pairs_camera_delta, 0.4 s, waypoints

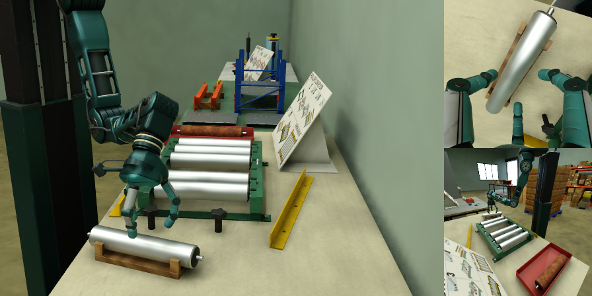R -165 158 979, -3 96 26, 35 -24 91, 81, tips 0 -49 153, 42 24 153, -42 24 152. Base. Camera 551, 1 -95 -32

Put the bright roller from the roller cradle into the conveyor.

position x=-1 y=+7 z=+1 rotation rx=-0.2 ry=+0.0 rz=+0.1 thumb thumb_x=+0 thumb_y=+1 thumb_z=+0 index index_x=+0 index_y=+0 index_z=+0 middle middle_x=+1 middle_y=+0 middle_z=+0 | base forward=+0 left=+0 turn_left=+0.0
